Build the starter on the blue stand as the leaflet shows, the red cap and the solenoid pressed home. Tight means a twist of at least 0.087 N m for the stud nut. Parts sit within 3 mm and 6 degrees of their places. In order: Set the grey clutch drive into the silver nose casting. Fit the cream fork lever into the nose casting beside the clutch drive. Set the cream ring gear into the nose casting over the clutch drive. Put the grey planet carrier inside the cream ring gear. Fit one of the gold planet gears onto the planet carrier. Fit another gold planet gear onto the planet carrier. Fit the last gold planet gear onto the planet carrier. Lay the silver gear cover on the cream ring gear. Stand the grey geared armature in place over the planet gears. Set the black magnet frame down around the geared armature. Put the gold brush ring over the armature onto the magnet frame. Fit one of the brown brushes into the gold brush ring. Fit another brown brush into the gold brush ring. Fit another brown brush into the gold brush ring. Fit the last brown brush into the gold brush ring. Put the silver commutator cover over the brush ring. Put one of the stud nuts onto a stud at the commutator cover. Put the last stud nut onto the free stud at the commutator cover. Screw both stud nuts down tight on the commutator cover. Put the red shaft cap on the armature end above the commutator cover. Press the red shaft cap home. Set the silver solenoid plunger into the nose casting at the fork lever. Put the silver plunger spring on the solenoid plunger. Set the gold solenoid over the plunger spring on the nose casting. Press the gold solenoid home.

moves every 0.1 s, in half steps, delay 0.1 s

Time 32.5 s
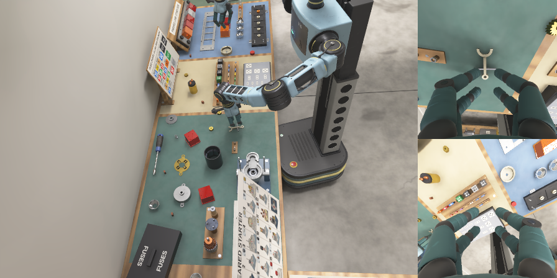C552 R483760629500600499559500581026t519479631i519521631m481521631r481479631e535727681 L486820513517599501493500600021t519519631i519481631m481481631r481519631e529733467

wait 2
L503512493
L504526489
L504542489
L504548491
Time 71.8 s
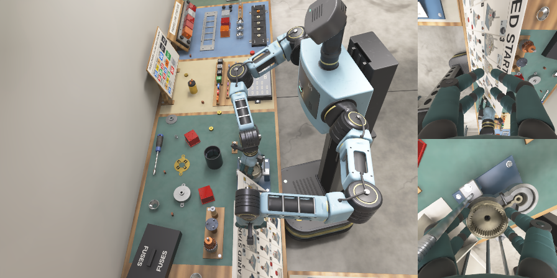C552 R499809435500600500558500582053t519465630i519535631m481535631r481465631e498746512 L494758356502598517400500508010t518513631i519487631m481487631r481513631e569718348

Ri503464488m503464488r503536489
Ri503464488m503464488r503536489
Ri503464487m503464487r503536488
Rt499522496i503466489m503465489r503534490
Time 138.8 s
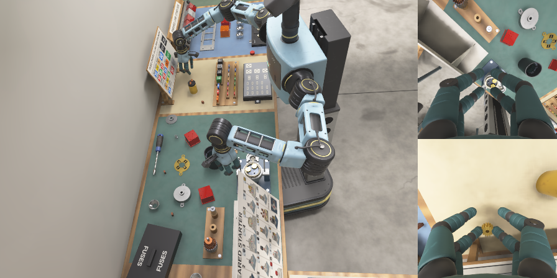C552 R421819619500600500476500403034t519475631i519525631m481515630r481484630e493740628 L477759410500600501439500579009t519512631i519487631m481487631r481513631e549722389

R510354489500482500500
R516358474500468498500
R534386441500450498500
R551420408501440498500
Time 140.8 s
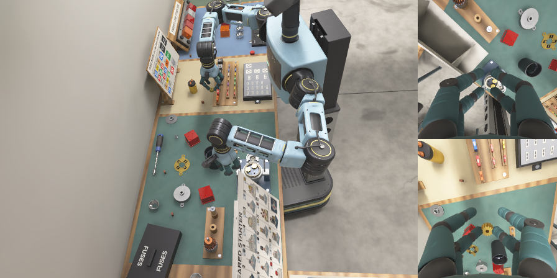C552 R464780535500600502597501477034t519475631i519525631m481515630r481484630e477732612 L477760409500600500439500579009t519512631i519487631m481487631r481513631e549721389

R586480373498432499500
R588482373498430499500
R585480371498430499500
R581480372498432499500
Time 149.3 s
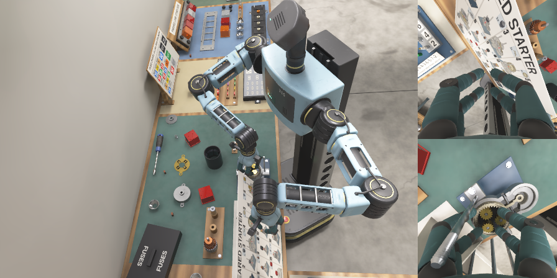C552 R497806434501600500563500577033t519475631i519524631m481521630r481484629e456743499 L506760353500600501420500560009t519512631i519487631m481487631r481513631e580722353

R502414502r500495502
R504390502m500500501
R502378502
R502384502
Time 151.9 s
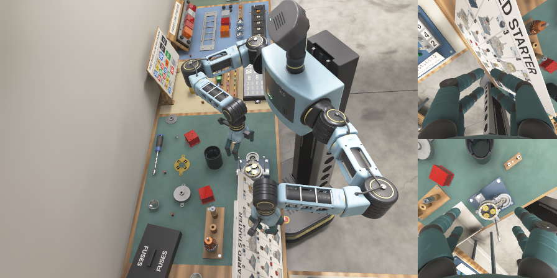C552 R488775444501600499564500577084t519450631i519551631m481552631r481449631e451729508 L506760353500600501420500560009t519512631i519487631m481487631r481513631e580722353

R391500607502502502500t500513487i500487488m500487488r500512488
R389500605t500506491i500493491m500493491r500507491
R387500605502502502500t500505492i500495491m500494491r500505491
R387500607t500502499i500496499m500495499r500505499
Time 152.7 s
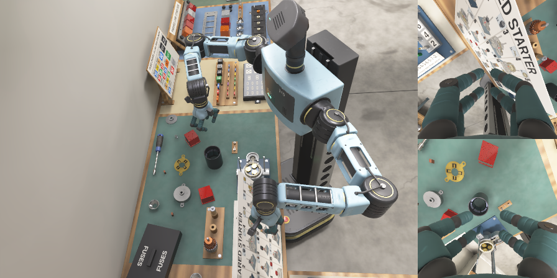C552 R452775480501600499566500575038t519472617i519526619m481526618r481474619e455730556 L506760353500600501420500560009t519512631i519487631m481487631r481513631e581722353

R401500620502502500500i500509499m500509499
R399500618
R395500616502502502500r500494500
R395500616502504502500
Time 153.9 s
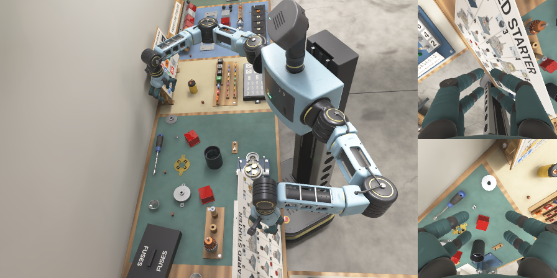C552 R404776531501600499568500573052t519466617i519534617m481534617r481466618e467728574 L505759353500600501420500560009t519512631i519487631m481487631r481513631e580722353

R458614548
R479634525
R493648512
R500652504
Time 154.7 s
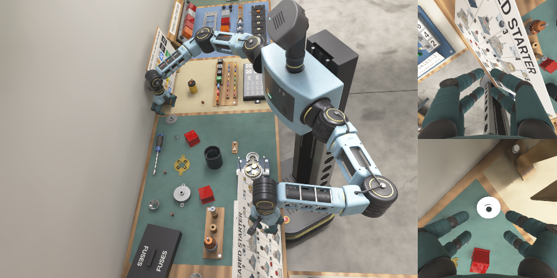C552 R397815539501600500569499573052t518466617i519534617m481534617r481466618e464737569 L505759353500600501420500560009t519512631i519487631m481487631r481513631e581722353

R504554500
hold
hold
hold
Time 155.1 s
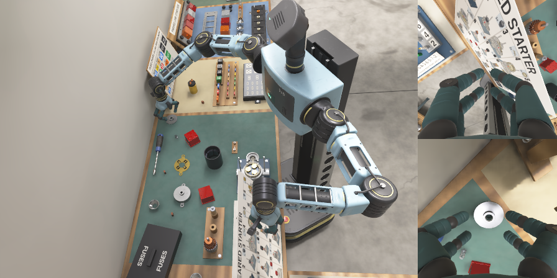C552 R397824539500600500569500573052t519466617i519534617m481534617r481466618e463741567 L505759353500600501420500560009t519512631i519487631m481487631r481513631e581722353

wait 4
R502498498
hold
hold
hold
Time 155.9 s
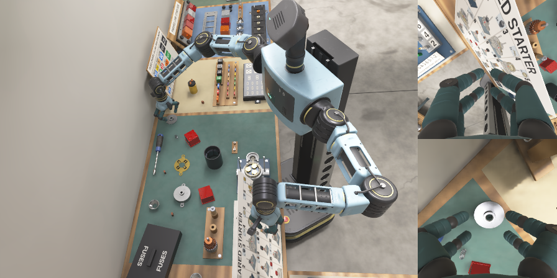C552 R397824538500600500569500573052t519466617i519534617m481534617r481466618e463741567 L505759353500600501420500560009t519512631i519487631m481487631r481513631e580722353

hold
R508512500500502500500
R512526501
R512542501
R510548500
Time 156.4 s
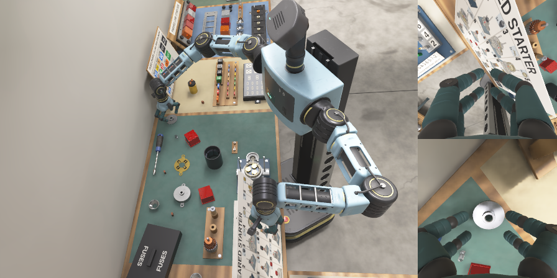C552 R398827538500600500569500572052t519466617i519534617m481534617r481466618e463742567 L505759353500600501420500560009t519512631i519487631m481487631r481513631e580722353

R506544500
R504536502
hold
R502510500
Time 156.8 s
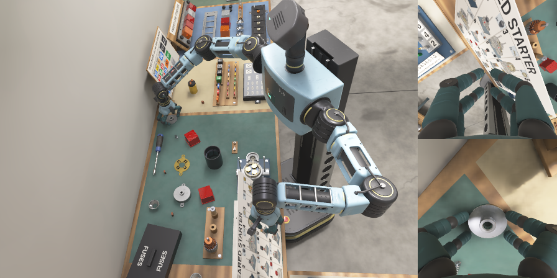C552 R399834538500600500569500572052t519466617i519534617m481534617r481466618e462745565 L505759353500600501420500560009t519512631i519487631m481487631r481513631e580722353

R502502500
hold
Rt500499500
Rr500499500
Rt500506495m500493495r500506495
hold
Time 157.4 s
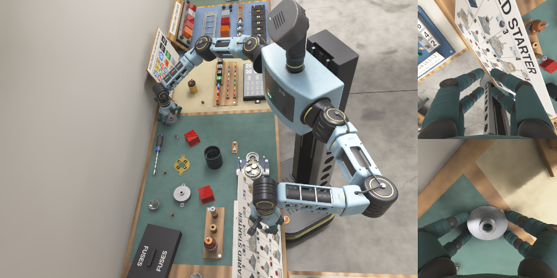C552 R399834538500600500569500572053t519466617i519534617m481534617r481466617e462745564 L506759353500600501420500560009t519512631i519487631m481487631r481513631e580721353

Rt500503498m500499499r500506495
R502502500498500500500t500501501i500493498m500496500r500504500
R502500500t500503500i500489496m500494499r500505500
R502498500t500504498m500493497r500505499
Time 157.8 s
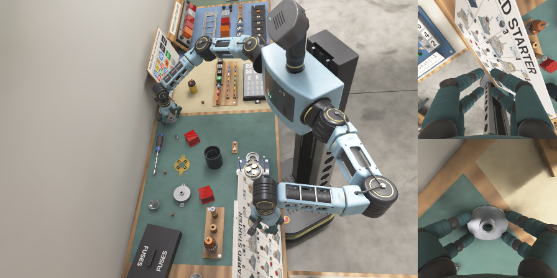C552 R399834538500600500569500572046t519470614i519533617m481530614r481471613e462745564 L506759353500600501420500560009t519512631i519487631m481487631r481513631e580721353

R502492502t500505497m500493497r500506498
R502480502t500506497m500492497r500508497
R502466502i500493498m500492497r500509497
R502456500t500506498i500492497m500491496r500509496
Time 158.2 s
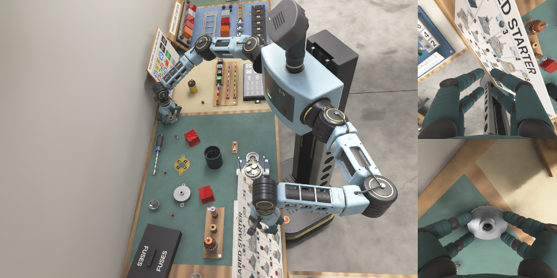C552 R399833538500600500569500572042t519471613i519530615m481529614r481471614e463745565 L505760353500600501420500560009t519512631i519487631m481487631r481513631e580722353

R502460500t500507498i500491497m500490496r500510496
R502472500t500507497i500490496m500489495r500511495
Rt500508497i500489496m500488495r500512495
Rm500487494r500513494
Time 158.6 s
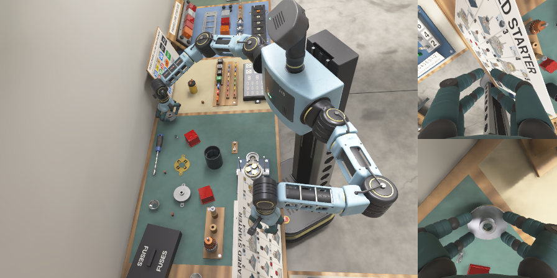C552 R399827538500600499569500572042t519471613i519530615m481529614r481472614e463742567 L506759353500600501420500560009t519512631i519487631m481487631r481513631e581722353

Rt500509496i500487495m500486494r500514494
hold
R502494502t500510496i500486494m500484493r500515493
R502474502i500485494m500484492r500516492
R502446500
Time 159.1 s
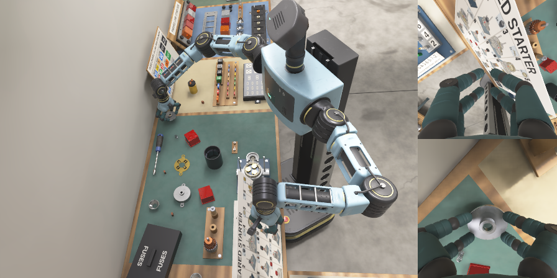C552 R399827538500600499569500572042t519471613i519530615m481529614r481472614e463742567 L505759353500600501420500560009t519512631i519487631m481487631r481513631e581722353

R502410500t500511495i500483493m500482491r500518491
R502382500
R502364502t500513494i500482492m500480490r500519490
R502354500i500481491m500480489r500520489
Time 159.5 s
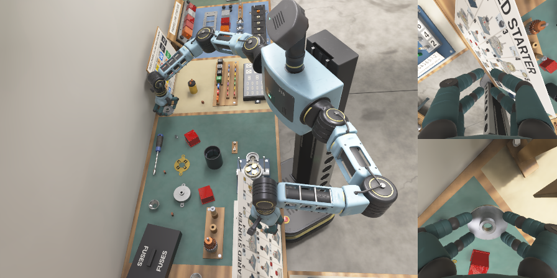C552 R399813538500600499569501572042t519471613i519530615m481529614r481472614e465738570 L505759353500600501420500560009t519512631i519487631m481487631r481513631e581722353

R504350496
R512352491t500514493i500479490m500478488r500521488
R535376467r500522487e509466514
R563406441t500515493i500478490m500477487r500523487
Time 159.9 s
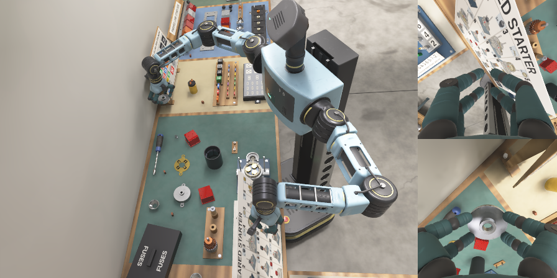C552 R399790538500600499569501572042t519471613i519530615m481529614r481472613e467732574 L505759353500600501420500560009t519512631i519487631m481487631r481513631e580721353

R588442416t500515492i500477489m500476486r500523486
R600468400t500516492i500476488m500475485r500524485
R607486394
R609494393500500498500t500517491i500475487m500474484r500525484
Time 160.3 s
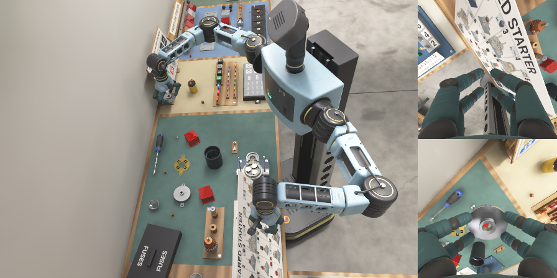C552 R414780523499600500569501572042t519471613i519530615m481529614r481472613e469729576 L506759353500600501420500560009t519512631i519487631m481487631r481513631e580722353

R609496391
R609496391t500518491i500473486m500473483r500526483
R609494391t500518490i500473485m500472482r500527482
R609494391e460506452
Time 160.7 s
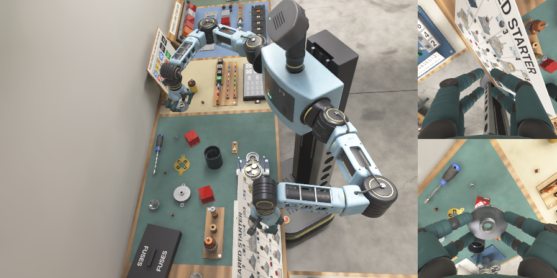C552 R428780508499600500569500572042t519471613i519530615m481529614r481472613e467729574 L505759353500600501420500560009t519512631i519487631m481487631r481513631e580722353

R607494388t500519489i500472484m500471480r500528480e453502440
R603496384i500471483
R599496382t500520489m500470479r500529479
R597496380t500520488i500470482m500470478r500529478
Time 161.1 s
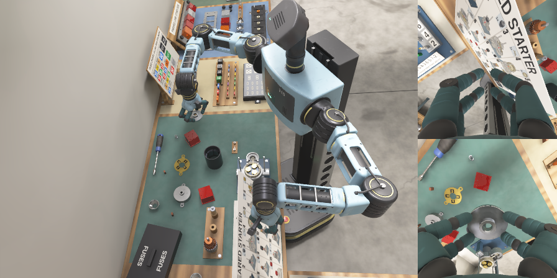C552 R444779490499600500569500572042t519471613i519530615m481529614r481472613e461730566 L506760353500600501420500560009t519512631i519487631m481487631r481513631e580722353

R599494382500498498500t500521488i500469481m500469477r500530477
R603494386
R611494393t500522487i500468480m500468476r500531476
R616496399
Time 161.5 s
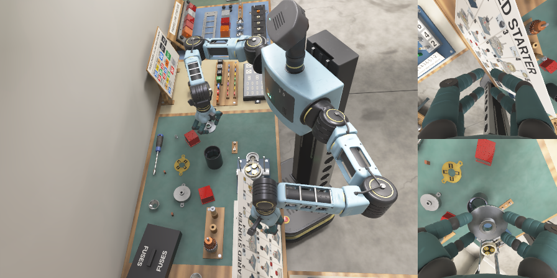C552 R459778471500600501569499572042t519472613i519530615m481529614r481472613e452732549 L505760353500600501420500560009t519512631i519487631m481487631r481513631e580722353

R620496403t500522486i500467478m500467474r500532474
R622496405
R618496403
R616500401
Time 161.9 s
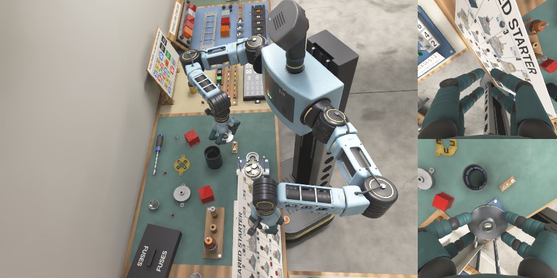C552 R480778454500600501569499572042t519472613i519530615m481529614r481472613e448733522 L506760353500600501420500560009t519512631i519487631m481487631r481513631e580722353

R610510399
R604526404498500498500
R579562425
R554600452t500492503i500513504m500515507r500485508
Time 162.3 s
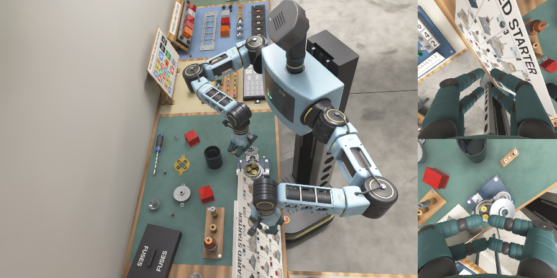C552 R494780440500600502569499572000t519489605i519503601m481505600r481495600e452733505 L506760353500600501420500560009t519512631i519487631m481487631r481513631e580722353

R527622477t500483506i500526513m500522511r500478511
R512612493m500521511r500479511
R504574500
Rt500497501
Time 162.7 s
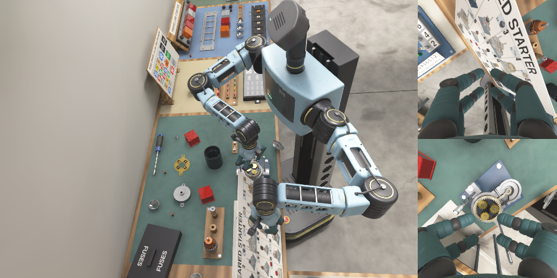C552 R499797435500600502569499572033t519474611i519523610m481523610r481477610e456740498 L506760353500600501420500560009t519512631i519487631m481487631r481513631e580722353

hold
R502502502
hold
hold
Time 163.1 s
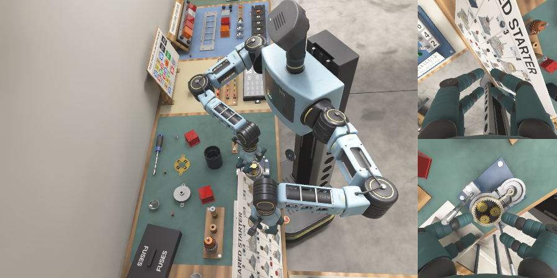C552 R499800435500600501569499572038t519473611i519527611m481527611r481473611e456742498 L506760353500600501420500560009t519512631i519487631m481487631r481513631e580722353

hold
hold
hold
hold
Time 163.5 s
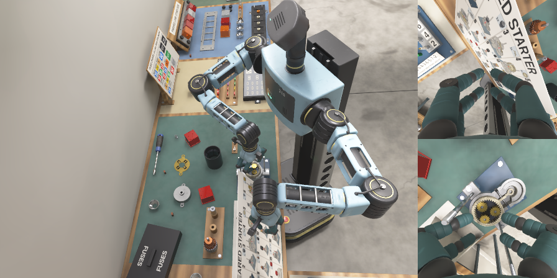C552 R499800435500600501569499572038t519473611i519527611m481527611r481473611e456742498 L506760353500600501420500560009t519512631i519487631m481487631r481513631e580722353

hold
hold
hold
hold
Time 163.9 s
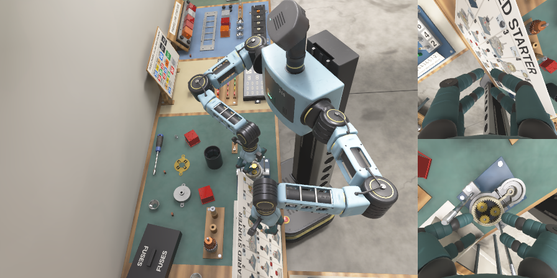C552 R499800435500600501569499572038t519473611i519527611m481527611r481473611e456742498 L506760353500600501420500560009t519512631i519487631m481487631r481513631e580722353

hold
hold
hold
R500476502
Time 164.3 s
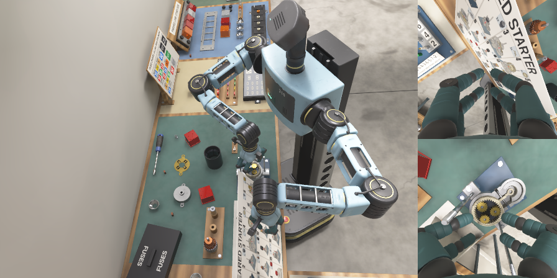C552 R499800435500600501569499572038t519473611i519527611m481527611r481473611e456742498 L506760353500600501420500560009t519512631i519487631m481487631r481513631e580722353

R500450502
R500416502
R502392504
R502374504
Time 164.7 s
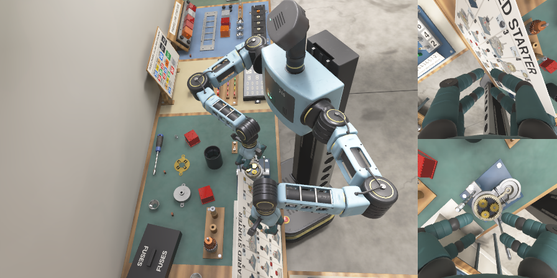C552 R499792435500600501569499572038t519473611i519527611m481527611r481473611e456740498 L506760353500600501420500560009t519512631i519487631m481487631r481513631e580722353

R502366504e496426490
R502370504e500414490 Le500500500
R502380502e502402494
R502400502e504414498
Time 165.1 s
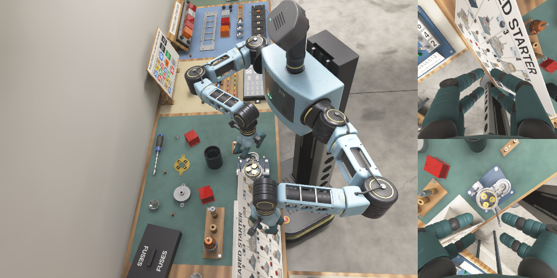C552 R499772435500600500569500572038t519473611i519527611m481527611r481473611e455729497 L506760353500600501420500560009t519512631i519487631m481487631r481513631e580722353

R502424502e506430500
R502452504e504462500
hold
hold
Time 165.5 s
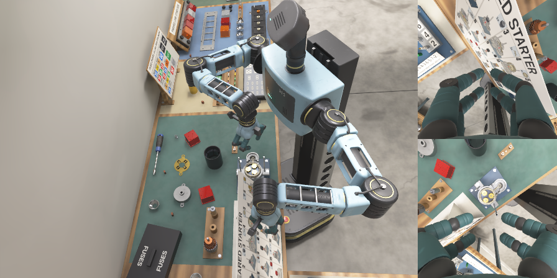C552 R499760435500600501569499573038t519473611i519527611m481527611r481473611e456717497 L506760353500600501420500560009t519512631i519487631m481487631r481513631e580722353

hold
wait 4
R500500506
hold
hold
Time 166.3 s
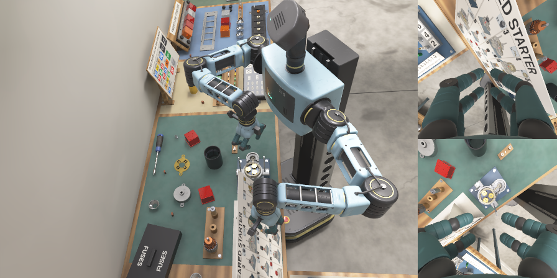C552 R499759435500600501569499572038t519473611i519527611m481527611r481473611e456717497 L506760353500600501420500560009t519512631i519487631m481487631r481513631e580721353

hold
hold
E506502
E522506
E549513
